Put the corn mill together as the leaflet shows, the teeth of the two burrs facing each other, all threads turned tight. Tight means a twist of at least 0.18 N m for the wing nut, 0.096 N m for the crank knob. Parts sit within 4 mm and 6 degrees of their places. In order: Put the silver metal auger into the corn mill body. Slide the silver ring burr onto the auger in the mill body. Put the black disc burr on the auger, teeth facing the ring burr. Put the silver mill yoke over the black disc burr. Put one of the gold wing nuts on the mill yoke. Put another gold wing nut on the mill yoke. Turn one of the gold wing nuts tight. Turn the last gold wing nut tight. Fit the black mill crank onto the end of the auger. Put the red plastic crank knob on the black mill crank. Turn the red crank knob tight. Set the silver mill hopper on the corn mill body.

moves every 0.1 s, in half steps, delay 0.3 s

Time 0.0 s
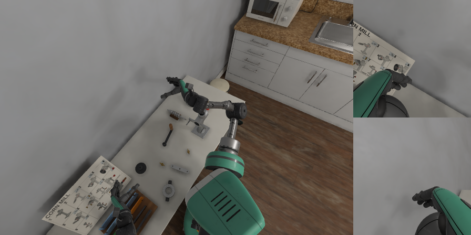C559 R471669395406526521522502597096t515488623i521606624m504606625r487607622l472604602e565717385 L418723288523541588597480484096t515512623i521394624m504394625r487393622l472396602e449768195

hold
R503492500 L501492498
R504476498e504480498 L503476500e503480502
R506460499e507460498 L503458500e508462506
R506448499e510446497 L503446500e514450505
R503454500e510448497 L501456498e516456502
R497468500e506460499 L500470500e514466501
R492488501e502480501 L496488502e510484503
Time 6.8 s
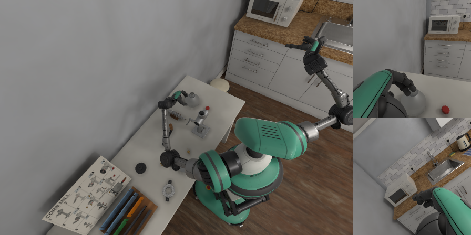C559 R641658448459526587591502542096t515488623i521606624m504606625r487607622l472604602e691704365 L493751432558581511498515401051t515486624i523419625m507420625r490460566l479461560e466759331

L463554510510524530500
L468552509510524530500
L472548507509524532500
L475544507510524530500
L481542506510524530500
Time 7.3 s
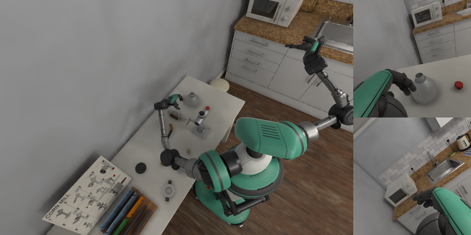C559 R641658448459526587591502542096t515488623i521606624m504606625r487607622l472604602e691704365 L480768435536593508471520406053t515487624i524419625m507419625r490460567l479461560e466758333

L485538506509524529500
L491534506509522529500
L495520504506514519500
hold
hold
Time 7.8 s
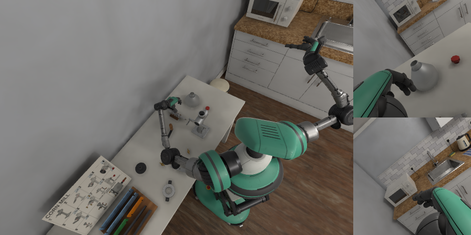C559 R641658448459526587591502542096t515488623i521606624m504606625r487607622l472604602e691704365 L474779437514598511447517417053t515487624i524419625m507419625r490460567l479461560e467758335

hold
hold
L484510508492500504500
L471522516486500509500
L469548519482498511500
L479566515484498511500
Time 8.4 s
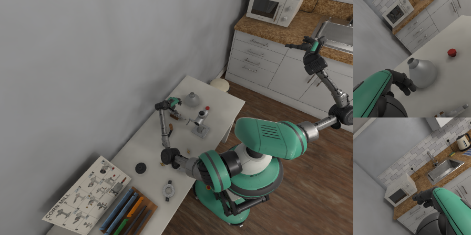C559 R641658448459526587591502542096t515488623i521606624m504606625r487607622l472604602e691704365 L474781437509599512443515419053t515487624i524419625m507419625r490460567l479461560e467758335

L488552506490500507500
L494518501496500505500
hold
hold
hold
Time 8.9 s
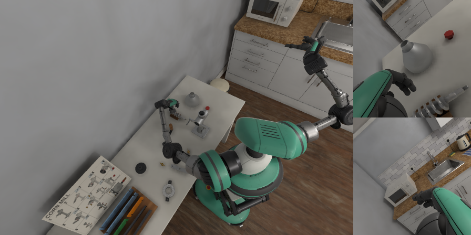C559 R641658449459526587591502542096t515488623i521606624m504606625r487607622l472604602e691704365 L468792440501600500442501418053t515487624i524419625m507419625r490460567l479461560e470754342

L499518502
L499538502500498500500
L500556500
L500560500500498500500
L500556500500498500500
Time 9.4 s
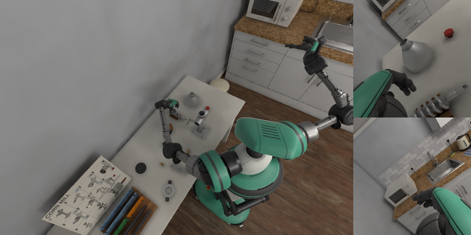C559 R641658448459526587591502542096t515488623i521606624m504606625r487607622l472604602e691704365 L467794440500600500443500418053t515487624i524419625m507419625r490460567l479461560e470755342

L500544500
L500524500
hold
hold
L498500499
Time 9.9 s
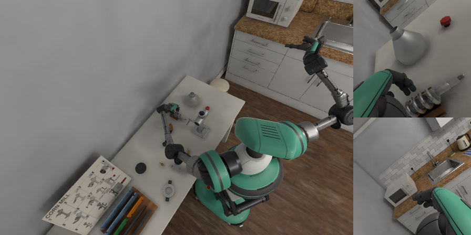C559 R641658448459526587591502542096t515488623i521606624m504606625r487607622l472604602e691704365 L468807440500600500444500417053t515487624i524419625m507419625r490460567l479461560e473758342

hold
L499502502t500495500i500505500m500505500
L499508502
L499508502t500495500i500505500
Lt500496500i500505500m500504500
L500500500t500496500i500505500m500504500
Li500505500m500504500
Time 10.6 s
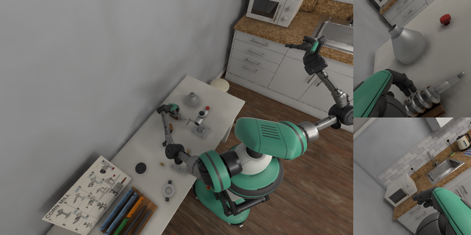C559 R641658448459526587591502542096t515488623i521606624m504606625r487607622l472604602e691704365 L467808440500600500444500417047t515484624i524422625m507422625r490460567l479461560e473759342

Lt500496500i500501500m500504500
Lt500496500i500499500m500499500
hold
Lt500494499i500505499m500504499r500500499
Lt502478494i499515497m499513497r500500497l500500498
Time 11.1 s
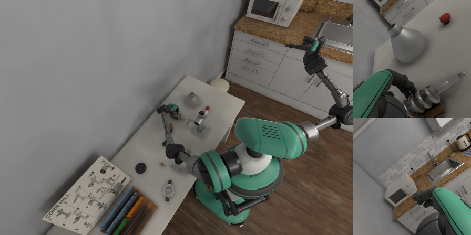C559 R641658448459526587591502542096t515488623i521606624m504606625r487607622l472604602e691704365 L467809440500600500444500417037t515479624i524428626m507427625r490460567l479461560e474759343

Lt504463485i498522494m499521493l501500497
Lt505459482i497523493m499521492r500500497
Lt505458481i497524492m499522491r500500497l501499497
Li497524493r500500497
Lr500500497l500500498
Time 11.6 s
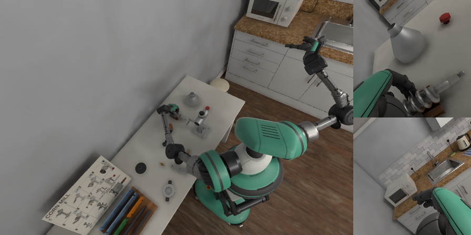C559 R641658448459526587591502542096t515488623i521606624m504606625r487607622l472604602e691704365 L467809440500600500444500417032t515475624i524429625m506428625r490460564l479461558e474759343

Lr500500497l500500498
hold
Li498524492r500499497l500499498
hold
L500496500
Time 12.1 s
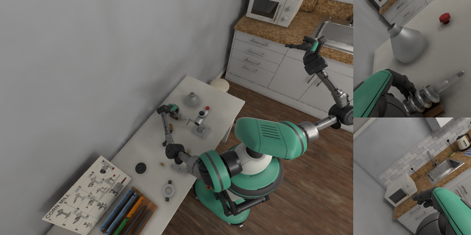C559 R641658448459526587591502542096t515488623i521606624m504606625r487607622l472604602e691704365 L467809440500600500444500417031t515475624i523429626m506428625r490460560l479460554e474759343

L500476500t504459481r500499498l500499498
L500452500
L500430500506490499500
L502422494508480499500r500498499
L504424488511472498500
L505426486512468497500
